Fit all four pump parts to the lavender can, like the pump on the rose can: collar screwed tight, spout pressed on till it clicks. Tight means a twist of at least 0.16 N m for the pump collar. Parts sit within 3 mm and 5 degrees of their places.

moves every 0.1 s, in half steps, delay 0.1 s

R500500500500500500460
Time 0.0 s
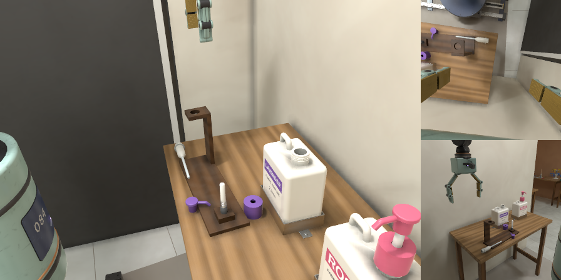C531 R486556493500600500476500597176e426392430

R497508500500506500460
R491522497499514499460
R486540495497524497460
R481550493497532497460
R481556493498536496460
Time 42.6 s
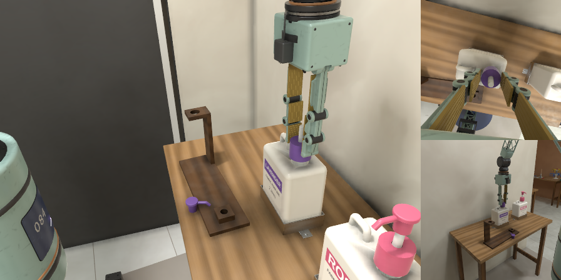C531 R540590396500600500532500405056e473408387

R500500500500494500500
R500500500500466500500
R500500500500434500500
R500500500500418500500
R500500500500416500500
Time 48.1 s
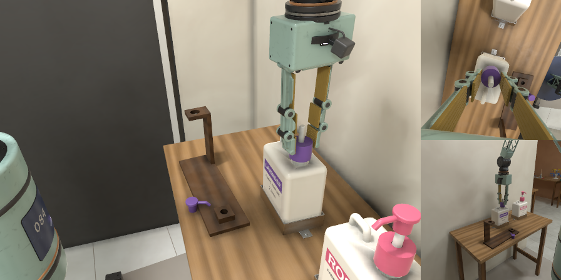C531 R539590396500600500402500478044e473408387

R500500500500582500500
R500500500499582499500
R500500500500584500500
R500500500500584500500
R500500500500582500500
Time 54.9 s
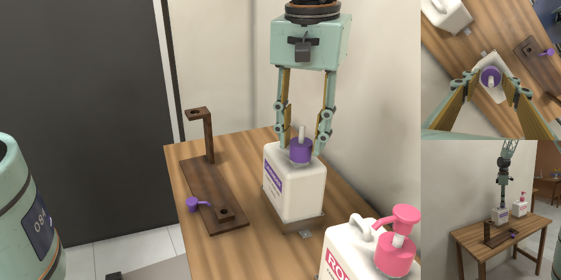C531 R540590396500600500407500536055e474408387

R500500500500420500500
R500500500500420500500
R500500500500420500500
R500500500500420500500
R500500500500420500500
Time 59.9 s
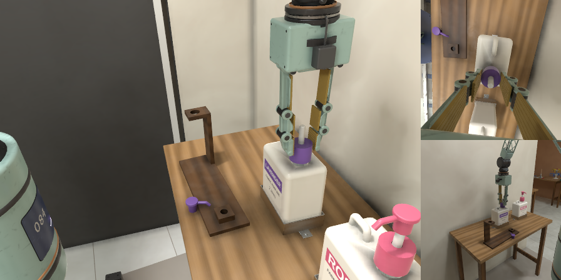C531 R539591396500600500597500523044e474408387

R500500500501506499515
hold
hold
R500500500500504500500
R500500500
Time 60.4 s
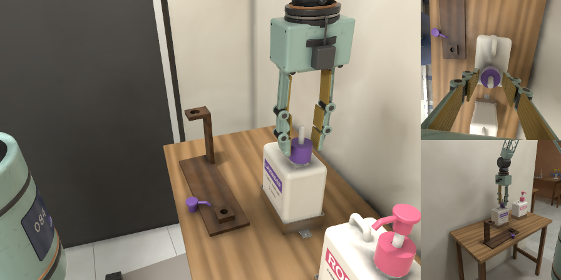C531 R539591396500600500598500521060e474408387

hold
R500498500
R500480500
R500456500
R490430502501490501500
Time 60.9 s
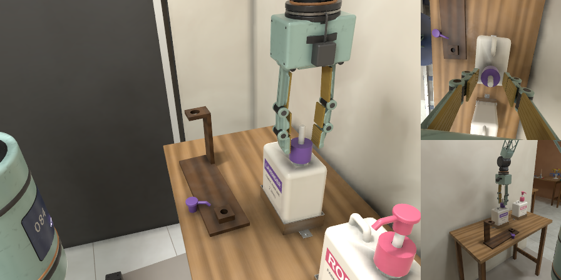C531 R540586396500600500598500521059e471406387

R477414503504478504500
R448434509506472505500
R420470512506472505500
R406512515506472505500
R406538515506472505500
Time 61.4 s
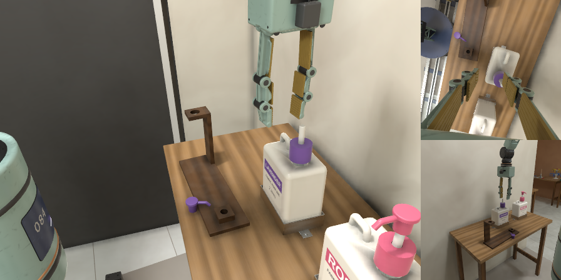C531 R524574399497600504590501543059e456396385

R411558515506472508500
R416564514506470508500
R423568512507472507500
R423572512507472507500
R427576513506472508500
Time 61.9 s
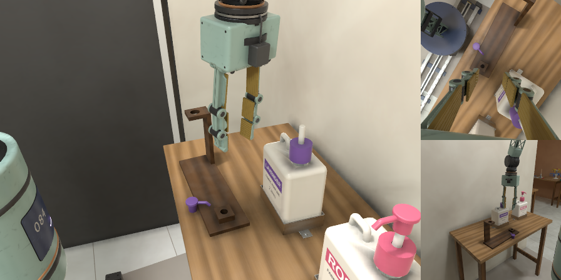C531 R503590402492599507577501564059e460398387

R428578512506472508500
R432580510506472505500
R437580509506472505500
R448576509506474505500
R458570507506478505500
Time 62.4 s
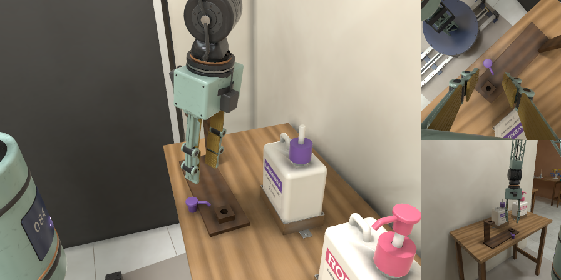C531 R484614405484598509556501583059e479414394

R472552504504484504500
R484536502503490503500
R494518500503494500500
hold
hold
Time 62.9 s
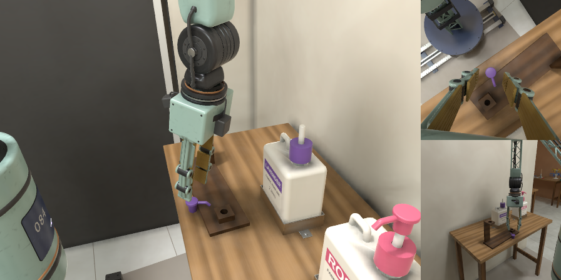C531 R480622406482598510548500588059e487422396

hold
R496522504
R492542506
R492550506
R492542503
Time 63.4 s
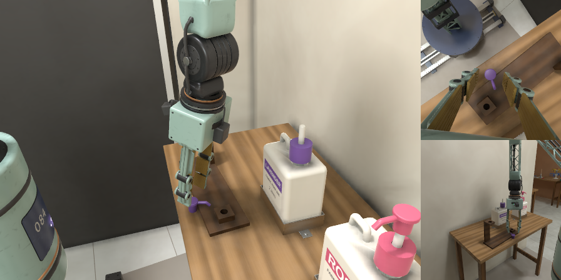C531 R479628407482598510548500588059e491426397

R494536503
R496530504
R499514501
hold
R501498499
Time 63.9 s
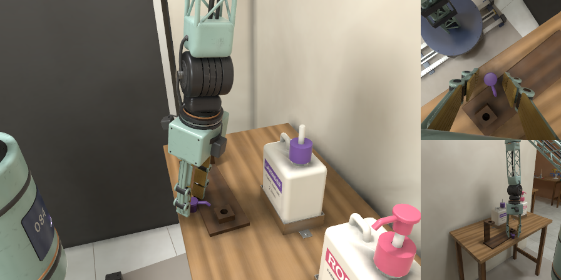C531 R477636407482598510548500588059e498435400

R500500500500500500460
R500500500500500500460
R500500500500500500460
R500500500500500500460
R500500500500500500460
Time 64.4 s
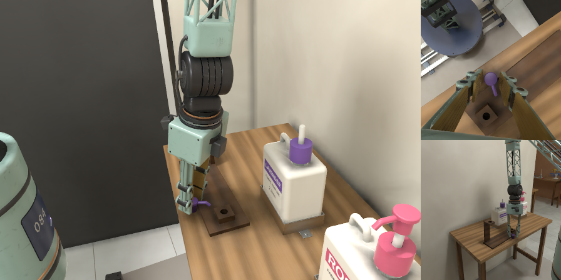C531 R477636407482598510548500588034e498435400

hold
hold
hold
R493482493500498500500
R487464485501496499500
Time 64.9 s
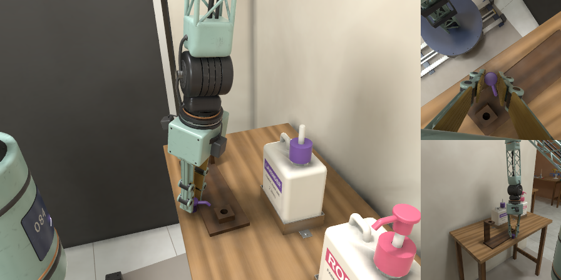C531 R477634407482598510547500588029e497434399

R497448483503486494500
R515442484504472490500
R521444487503466491500
R535442489504466490500
R541442492504466487500
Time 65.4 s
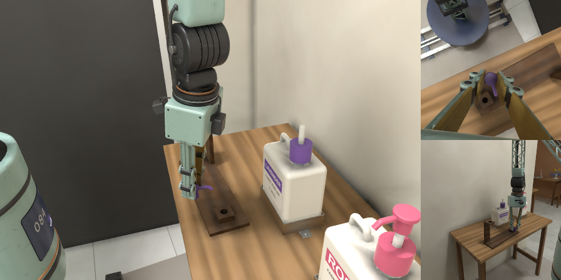C531 R481619403488599510525493596029e484417393

R542440493504466487500
R547440494502466486500
R545442493501466487500
R547444494500466486500
R549444494500466486500
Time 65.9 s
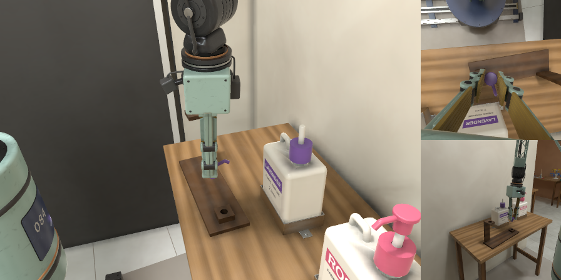C531 R493603401497599510492490599029e468404388

R549444494497466486500
R549444494497466486500
R551444496494468486500
R551446493494468486500
R551446496493466487500
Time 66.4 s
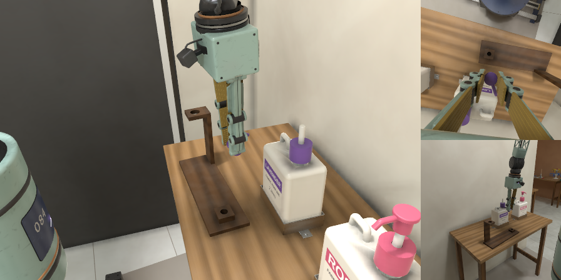C531 R507587400506600507460496592029e455395386

R552446494493466487500
R552446494491466489500
R554446496488466489500
R554448496488468489500
R555450494488468489500
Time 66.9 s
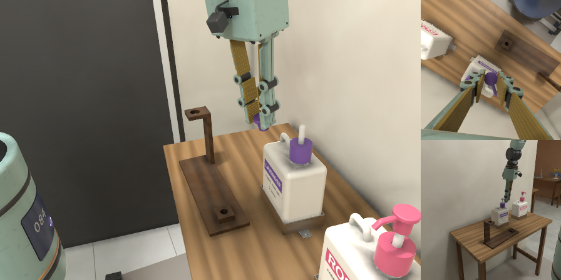C531 R520574399513599503435506576029e447391385

R555452494487466490500
R554454496488466492500
R554460496487468493500
R549466494490472493500
R541478497491480495500
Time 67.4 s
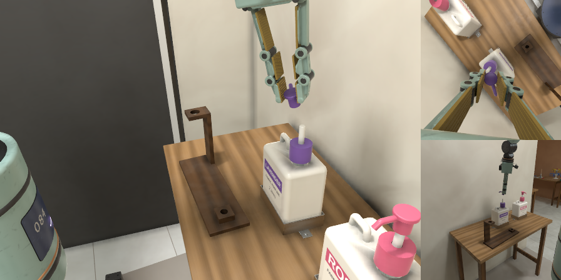C531 R534561397519598497416517551029e443389386

R527488495493482496500
R516496498489460497500
R504498498486436500500
R499500501484424502500
R497500500483422503500
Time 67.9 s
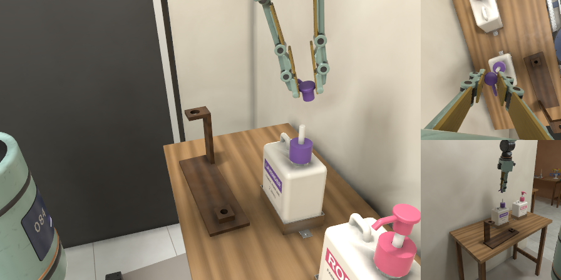C531 R539559396521598496402522504029e443389386

R500500500483424503500
R500500500483424503500
R500500500483422503500
R500500500483422503500
R500500500483422503500
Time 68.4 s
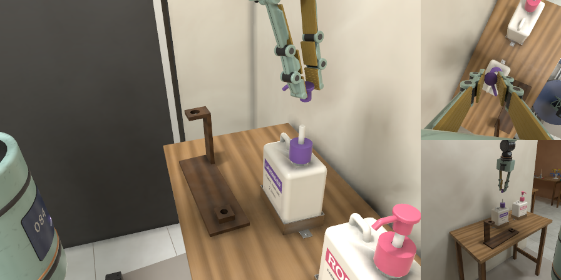C531 R539559397522598496425514435029e443389386

R500500500483422503500
R500500500483422503500
R500504500483428503500
R500524500490456502500
R500544500496486502500
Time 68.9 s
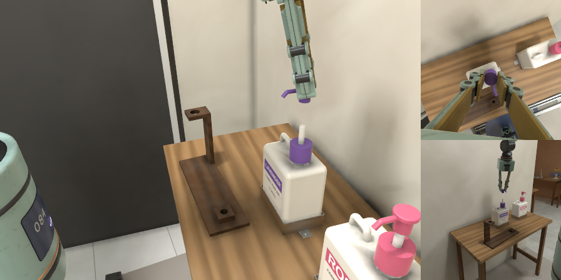C531 R539561397521598496479500402029e445390386

R501548499500498500500
R500536500
R499520499500498500500
hold
R500498500500500500500
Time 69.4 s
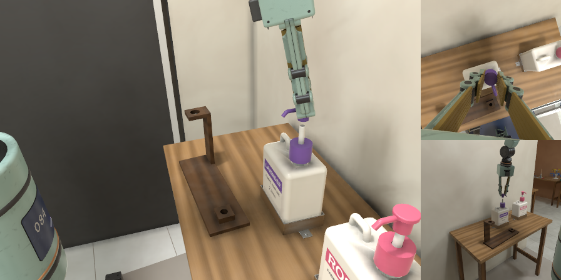C531 R539569396521598496481500402029e451393387

hold
hold
hold
R500512500
R500522500
R500526500
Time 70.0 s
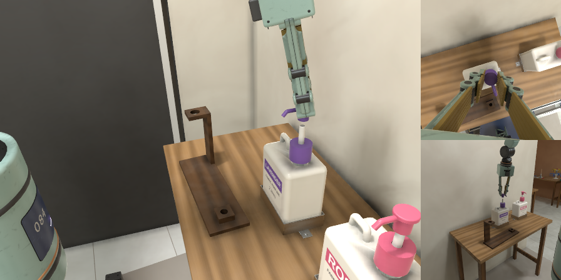C531 R539571396521598496480500402029e452394387

R500522500
R500520500
R500516500
R500508500
hold
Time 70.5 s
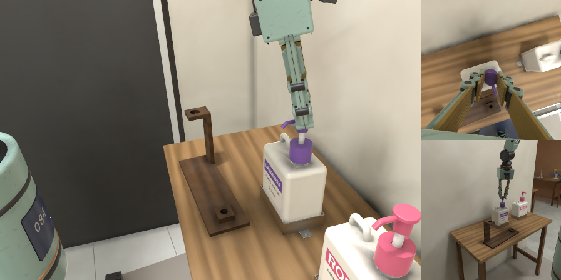C531 R539575396521598496480500402029e455396388

hold
R503514500
R503522500
R503530500
R503536500
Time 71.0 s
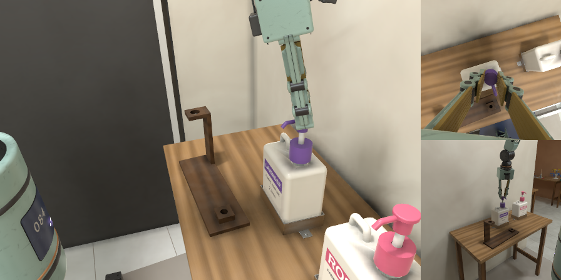C531 R539576396521598496480500402029e456396388

R503536500
hold
hold
R500520500
R499506499501500501517
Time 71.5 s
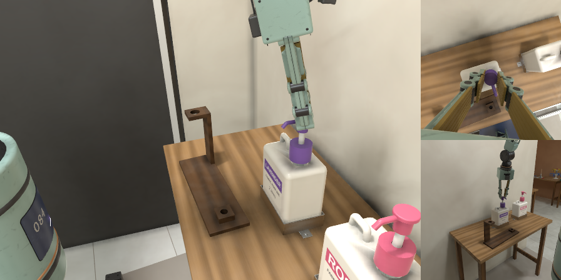C531 R539576396522597496480500402029e456396388

R497504500
hold
R501500501
R500494500
R500480500
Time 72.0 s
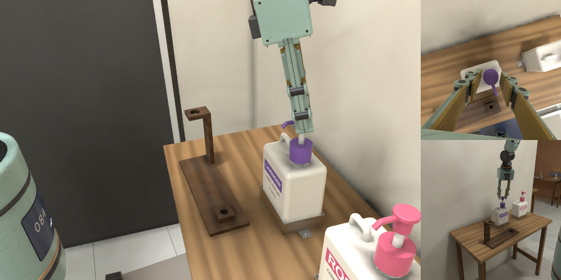C531 R539576396521598496480500402046e456396388

R500462500
R499436499
R496422499
R486422498
R482436496499500501500
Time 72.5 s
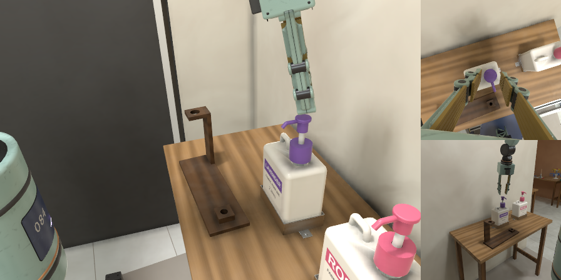C531 R539563396522598496480501402046e446390386

R482456496
R483474495
R490490496
hold
hold
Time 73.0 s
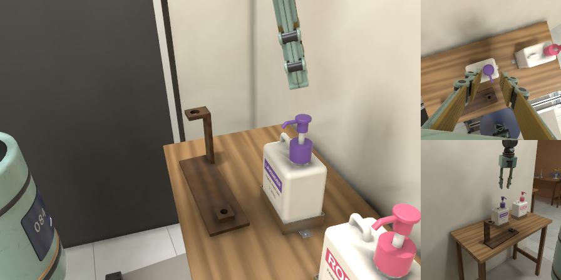C531 R534552395522598496480500402046e435385384

hold
hold
hold
hold
hold
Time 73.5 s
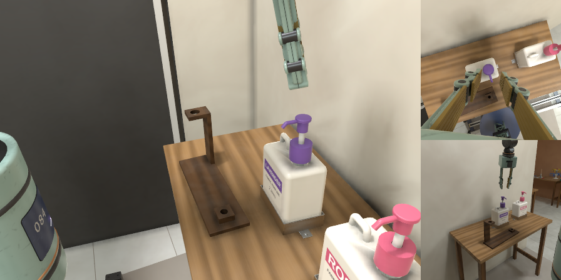C531 R534553395521598496480500402046e436385384

hold
hold
hold
hold
hold
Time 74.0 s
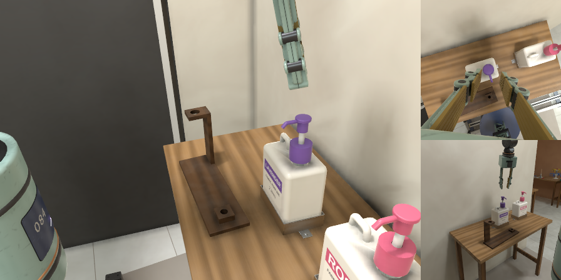C531 R534553395521598496480500402046e436385384

done
